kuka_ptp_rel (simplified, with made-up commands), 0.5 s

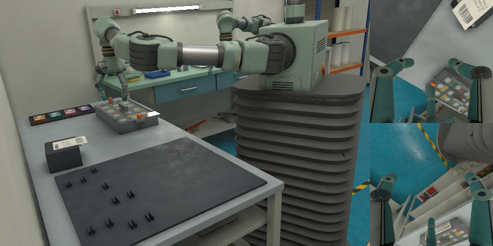R joints 100 48 -82 126 -118 121 133, 385 -203 199, 0 0 -100, 10 100 0, 142, tips 0 -82 147, 71 41 147, -71 41 147. L joints 98 44 -83 72 -135 130 26, 575 348 211, 0 0 -100, 71 70 0, 80, tips 0 48 147, 42 -24 147, -42 -24 147. Torso joints 316. Base. Camera -249 1122 478, 53 -78 -34, -84 -54 -8

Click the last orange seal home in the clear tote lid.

END
